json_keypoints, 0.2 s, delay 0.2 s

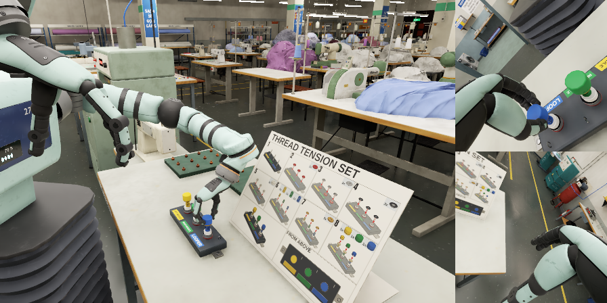R 468 -309 1225, 0 0 -100, 100 0 0, 81, tips 13 -10 103, 18 89 104, 3 90 105. L 504 89 880, -2 -2 -100, 72 70 -3, 18, tips 13 -24 104, 20 -55 105, 6 -56 105. Base. Camera 664 -575 1336, -14 92 -37, 99 15 -1
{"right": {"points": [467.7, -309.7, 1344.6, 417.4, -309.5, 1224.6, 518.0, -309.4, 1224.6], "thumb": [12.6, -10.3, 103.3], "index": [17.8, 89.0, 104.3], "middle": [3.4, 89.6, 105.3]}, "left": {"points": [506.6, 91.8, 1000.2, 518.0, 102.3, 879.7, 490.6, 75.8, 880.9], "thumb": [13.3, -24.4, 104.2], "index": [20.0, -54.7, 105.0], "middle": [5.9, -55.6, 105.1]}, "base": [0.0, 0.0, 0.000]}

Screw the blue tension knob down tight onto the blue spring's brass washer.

{"right": {"points": [467.5, -310.5, 1344.4, 417.3, -310.2, 1224.4, 517.9, -310.1, 1224.4]}, "left": {"points": [506.6, 90.9, 1001.6, 521.1, 104.9, 880.9, 487.3, 71.9, 882.3], "thumb": [13.3, -19.7, 104.1], "index": [19.8, -58.8, 105.2], "middle": [5.1, -59.4, 105.5]}}
